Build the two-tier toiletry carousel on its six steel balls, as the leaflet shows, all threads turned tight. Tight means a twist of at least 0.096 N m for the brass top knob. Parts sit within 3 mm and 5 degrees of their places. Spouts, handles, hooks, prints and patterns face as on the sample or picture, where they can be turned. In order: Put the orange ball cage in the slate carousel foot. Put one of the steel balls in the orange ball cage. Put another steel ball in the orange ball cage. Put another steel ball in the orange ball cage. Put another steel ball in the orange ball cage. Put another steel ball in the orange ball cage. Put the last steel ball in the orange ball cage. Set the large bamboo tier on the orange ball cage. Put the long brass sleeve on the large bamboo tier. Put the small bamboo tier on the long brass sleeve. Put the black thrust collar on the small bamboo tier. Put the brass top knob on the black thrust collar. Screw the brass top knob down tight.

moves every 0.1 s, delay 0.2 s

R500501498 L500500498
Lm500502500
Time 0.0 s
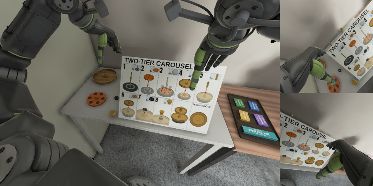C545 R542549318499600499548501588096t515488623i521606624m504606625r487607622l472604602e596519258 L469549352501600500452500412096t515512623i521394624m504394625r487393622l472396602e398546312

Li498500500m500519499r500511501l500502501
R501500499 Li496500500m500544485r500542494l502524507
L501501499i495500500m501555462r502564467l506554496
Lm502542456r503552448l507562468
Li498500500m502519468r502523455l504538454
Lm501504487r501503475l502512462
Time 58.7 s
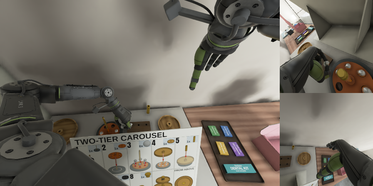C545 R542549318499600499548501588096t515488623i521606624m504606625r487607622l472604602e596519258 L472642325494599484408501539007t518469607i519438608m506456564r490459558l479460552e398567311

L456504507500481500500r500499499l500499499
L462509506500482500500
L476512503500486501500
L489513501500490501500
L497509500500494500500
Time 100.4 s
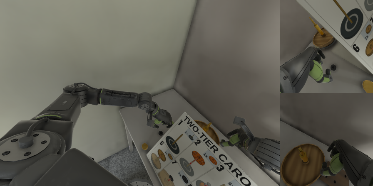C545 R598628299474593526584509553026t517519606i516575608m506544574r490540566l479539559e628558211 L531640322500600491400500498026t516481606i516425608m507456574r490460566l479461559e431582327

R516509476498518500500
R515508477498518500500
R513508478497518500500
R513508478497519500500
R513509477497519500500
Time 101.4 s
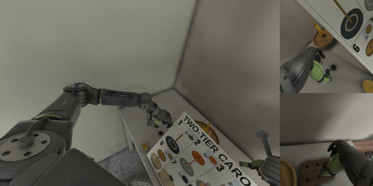C545 R616636274494596528598511485026t517519606i516575608m506544574r490540566l479539559e628561202 L531640322500600491400500498026t516481606i516425608m507456574r490460566l479461559e431582327

R513511470498519499500
R511511470498518499500
R510511470498518499500
R508512470498519499500
R506512471498519498500
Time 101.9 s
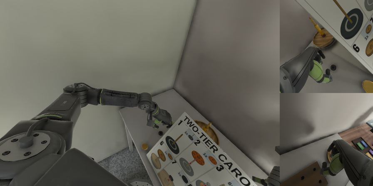C545 R624641259505597526588508454026t517519606i516575608m506544574r490540566l479539559e627562196 L531640322500600491400500498026t516481606i516425608m507456574r490460566l479461559e431582327

R504512471499518497500
R502512471499518497500
R500512473499518498500
R499510478499514498500
R499507484499510498500
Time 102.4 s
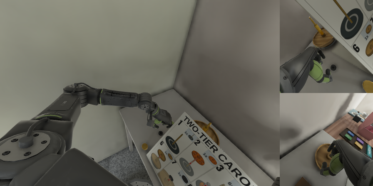C545 R628647243516597519567503426026t517519606i516575608m506544574r490540566l479539559e627564192 L531640322500600491400500498026t516481606i516425608m507456574r490460566l479461559e431582327

R499504492
R499502498
R498501500500500500500
hold
R499501500
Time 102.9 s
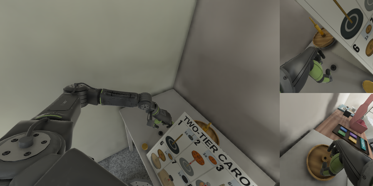C545 R629651234522596514552501415026t517519606i516575608m506544574r490540566l479539559e626566191 L531640322500600492400500498026t516481606i516425608m507456574r490460566l479461559e431582327

R499506500499500500500
R499512499t500505500i500495500
R499514499
R499512500i500495500
R498508500i500495500
R499504499i500495500
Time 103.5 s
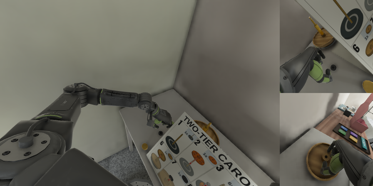C545 R629655234522597513552500415021t517522606i517571608m506544574r490540566l479539559e626567193 L531640322500600492400500498026t516481606i516425608m507456574r490460566l479461559e431582327

Rt501502500i501495500
Rt501503500i500500499
Rt501504500i500501500
Rt500501499i501497499
Rt500505498i501491497m500500497r500501498l500500498
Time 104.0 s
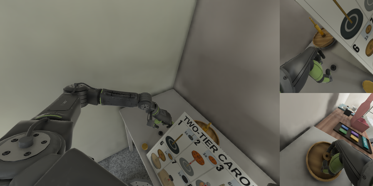C545 R628657234522597513552500415015t517525607i517567608m506544574r490540566l479539559e626568194 L531640322500600492400500498026t516481606i516425608m507456574r490460566l479461559e431582327

Rt500509497i502487495r500500497
Rt501511496m500500497l501500497
R499499500t501512496i502488495m500500497r500500497
R499496500m500500497r500500497l501501498
R499489500m500500497r500500497l501501498
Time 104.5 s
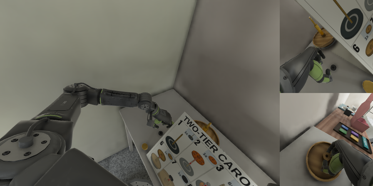C545 R628657234522597513552500415013t517526607i517565608m506544571r490540564l478539557e626568194 L531640322500600492400500498026t516481606i516425608m507456574r490460566l479461559e431582327

R500477501500498500500i502487494m500500497r500500497l500500498
R503466504500494500500m500500497l500500498
R510463515500489500500m500500497r500501497l500500498e501481491
R515467525500485500500e501485497
R510474529500483500500m500501498l500501498
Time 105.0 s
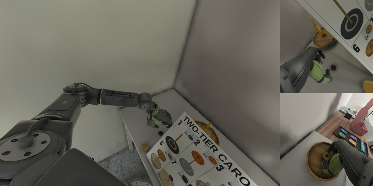C545 R630646236521597515557500418013t518526607i517565609m506544566r490540559l479540554e626564190 L531640322500600492400500498026t516481606i516425608m507456574r490460566l479461559e431582327

R501480528500482500500m500501498r499501499
R492482530500481500500
R487480533500481499500
R482479535500481499500r500501499l500501499
R479479535500481500500
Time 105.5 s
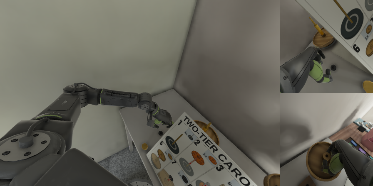C545 R631633252514597520581500441013t518526607i517565609m506545563r490541557l478541551e627560191 L531640322500600492400500498026t516481606i516425608m507456574r490460566l479461559e431582327

R479479534501481500500
R479480532501481500500
R480480531500481500500
R480480529500482500500e501489518
R480480528500481500500
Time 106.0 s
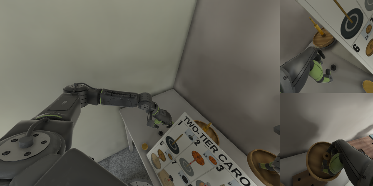C545 R621622271506597525596501474013t518526607i517565609m506545563r490542556l478542551e628558200 L531640322500600492400500498026t516481606i516425608m507456574r490460566l479461559e431582327

R480481527501481500500
R481481525501481500500
R481480523500481500500
R480479522500481500500
R479479523500481500500
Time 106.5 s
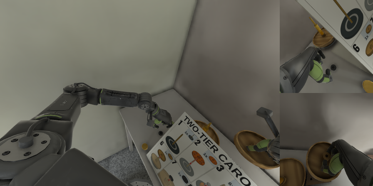C545 R610611286497597525600501509013t518526607i517565609m506545563r490542556l478542551e628553208 L531640322500600491400500498026t516481606i516425608m507456574r490460566l479461559e431582327

R479481523500482500500
R477484524501482500500
R476488523501481500500
R475493522500481500500
R475499521500481500500e498495514
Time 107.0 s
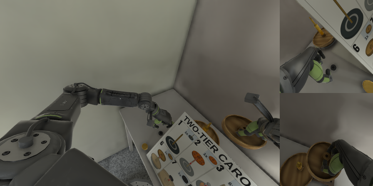C545 R598601299489597523590500543013t518526607i517565609m506545563r490542556l478542551e627549215 L531640322500600492400500498026t516481606i516425608m507456574r490460566l479461559e431582327

R475505520500481500500e497497515
R475511519500481500500
R475516518501483501500
R482519512501488501500t499511494r500501500
R490519506500494500500
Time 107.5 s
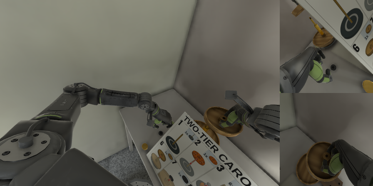C545 R585602311481597517569501572013t518526607i517565609m506545563r490542556l478542551e626548224 L531640322500600491400500498026t516481606i516425608m507456574r490460566l479461559e431582327

R496512501500498500500
hold
R500500499501500500500
R500500499
hold
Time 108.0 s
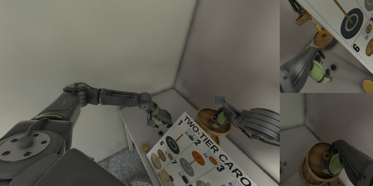C545 R581609313479597515563501578013t517527607i517565609m506545563r490543556l478542551e625551228 L531640322500600492400500498026t516481606i516425608m507456574r490460566l479461559e431582326

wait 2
R500501498502500500500
R501504498504500500500
R500509498
R500512499
R500514500
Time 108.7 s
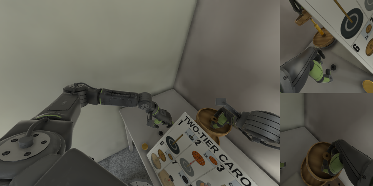C545 R581609313479596518563499578013t517527607i517565609m506545563r490543556l478542551e625553226 L531640322500600491400500498026t516481606i516425608m507456574r490460566l479461559e431582326

R499515500
R499516499
R500518499
R500515499
R500512499
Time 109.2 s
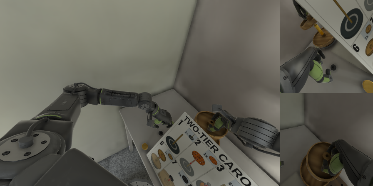C545 R581617313479596519563498578013t517527607i517565609m506545563r490543556l478542551e625557227 L531640322500600491400500498026t516481606i516425608m507456574r490460566l479461559e431582327

R499508499
hold
hold
hold
hold
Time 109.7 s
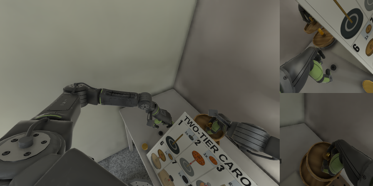C545 R581622313479596519563498578013t517527607i517565609m506545563r490543556l478542551e625560227 L531640322500600491400500498026t516481606i516425608m507456574r490460566l479461559e431582327

R500499499
hold
hold
R500500499
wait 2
Rt500505498i501493497 L500513500t500498500i500502500
R500500499500499500500t501500500i500499500 L500525500t501494499i501506498m500500498r500500498l500499498
Rt500498500i500502500 L500530500500500499500t500498499i500503499m500501500r500500499l501500500
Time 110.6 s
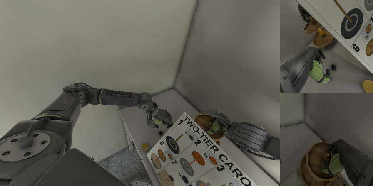C545 R581622313479596519562498578013t517527607i517565609m506545563r490543556l478542551e625560227 L531640322500600491400500498026t516481606i516425608m507456574r490460566l479461559e431582326

R500499499500501500500t499495500i499504500 L501526500500499499500t501493498i501507498m500500498r500500498l501500499
R502489497t498491500i499511499m500499503r500499502l500499501 L501516499t500502500i500498501m500500501r500500501l500500501
R505478493t498491500i499509499m500500506r500500504l501497503 Lt500502501l500500501
R516471483t500496500i500505499m500500506r500499504l500499504e507480475
R527469473499500499500t501500499m500500506r500497504l500499503e508478461 Le500499500
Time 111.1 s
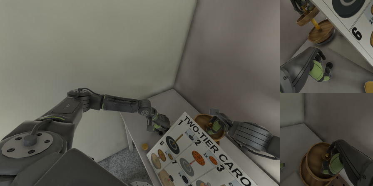C545 R582620313479596519563498578021t516522607i517570609m506544564r490543556l478542551e625559226 L531652322501600491400500498017t517475605i517431606m507456572r490460565l479461558e433588324

R533471467498500498500t501502499m500499505r500497504l500499506
R533474465m500499504r500498504 L499501499
R533474465498499499500m500500503r500500502
R533475465r500500502
R533475465498500499500
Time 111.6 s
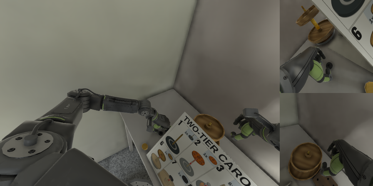C545 R596604299481597518563498578026t516518606i517575608m506543573r490539563l478539558e628550205 L531652322501600491400500498022t517479606i517427607m507456574r490460566l479461560e433588324

R533475465498500498500r500501502
R532475465498500498500
R531476466498500499500
R525480473
R517486481499500499500
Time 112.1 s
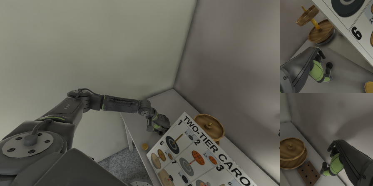C545 R615590281483597515563499578026t516519606i517575608m506544574r490540566l478539559e624550179 L531652322501600491400500497022t517479606i517427607m507456574r490460566l479461560e433588325

R508494490
hold
hold
hold
hold
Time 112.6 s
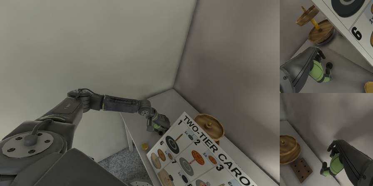C545 R623583272484598514563499578026t516519606i517575608m506544574r490540566l478539559e621552170 L531652323501600491400500498022t517479606i517427607m507456574r490460566l479461560e433588325

hold
hold
R498500500 L499500499
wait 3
L498507501500500499500
L498513502t501495500i500504500
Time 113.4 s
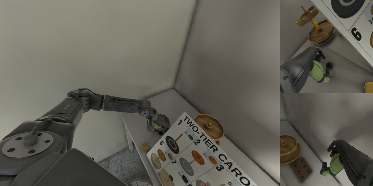C545 R623583272484598514563499578026t516519606i517575608m506544574r490540566l478539559e621552171 L531652322501600491400500497022t517479606i517427607m507456574r490460566l479461560e433588325

R498501500 L498516501e502502500
L499514500i500505500
L499509499t500498500i500504501
L499505499i501504501
Lt500499500i501505500
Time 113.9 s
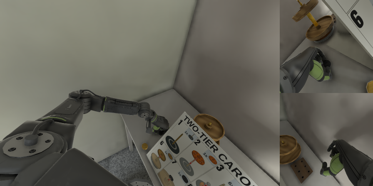C545 R623583272484598514563499578026t516519606i517575608m506544574r490540566l478539559e621552171 L531658323501600491400501497015t517474606i517432607m507456574r490460566l479461560e433589324

Li500503500
Lt500499499i500502499
Lt500496498i500504498m500500497r500500497l500500498
Lt500494498i501506497l501500497
Lm500500497r500500497
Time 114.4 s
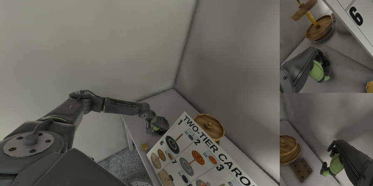C545 R623583272484598514563499578026t516519606i517575608m506544574r490540566l478539559e621552171 L531659323501600491400501497013t517473606i517435608m507456574r490460566l479461560e434590324

Lt500493498i501508497m500500497r500500497l501499497
L499500500m500500497r500500497
L499496500m500500497r500500497l500500498
L499489500m500500497r500500497l500500498
L500477500
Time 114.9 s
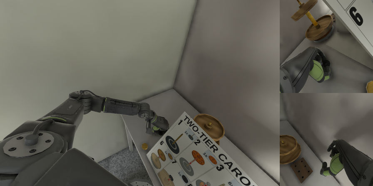C545 R623583272484598514563499578026t516519606i517575608m506544574r490540566l478539559e621552171 L531658323501600491400501497012t517472607i517435608m507456568r490460561l479460555e434590324

L503465501m500500497r500499497l500499498
L510457505
L517454508
L524453509m500499498r499499499l500499499
L528455507e527480512
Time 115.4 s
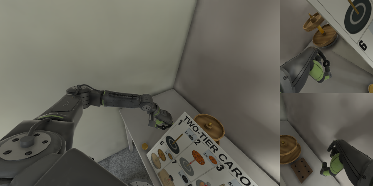C545 R623583272484598514563499578026t516519606i517575608m506544574r490540566l478539559e621552171 L534641325502600491400501497012t517472607i517435608m507456564r491459557l479459552e433584327

L533458502500504500500e534479512
L536460497500509500500r500498499l500499499
L538464491500510500500
L540467488500508499500
L542471485500506499500
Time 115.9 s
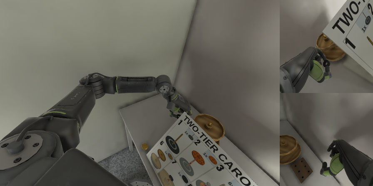C545 R623583272484598513563499578026t516519606i517575608m506544574r490540566l478539559e621552171 L551617326500600491400501506012t517472607i517435608m507455563r490458556l478458551e449575333

L543475483
L545483481500502500500
L542493480e545490488
L528507485501501499500e529498490
L512517492e513505494
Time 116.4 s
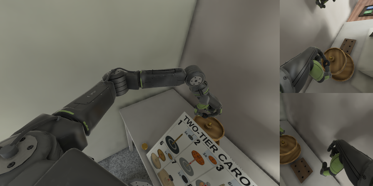C545 R623583272484598514563499578026t516519606i517575608m506544574r490540566l478539559e621552171 L575605317499599490401501515012t517472607i517435608m507455563r490457556l478458551e474568331

L501515498
hold
hold
L499501499
hold
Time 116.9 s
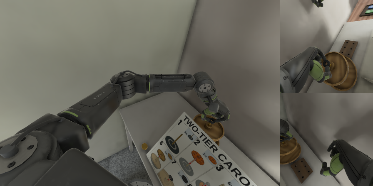C545 R622583272484598514563499578026t516519606i517575608m506544574r490540566l478539559e621552171 L581609314500600491401502515012t517472607i517435608m507455563r490457556l478458551e482569328

hold
L499503499499500501500
L499507499498500501500
L499510499
L499512500
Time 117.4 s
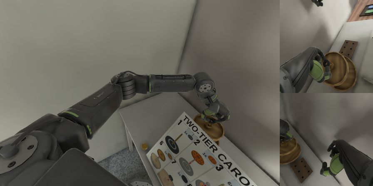C545 R623583272484598514563499578026t516519606i517575608m506544574r490540566l478539559e620552171 L581610313499599490401501515012t517472607i517435608m507455563r490457556l478458551e482569328

L499513500
L499513499
L499509499
L498505500
hold
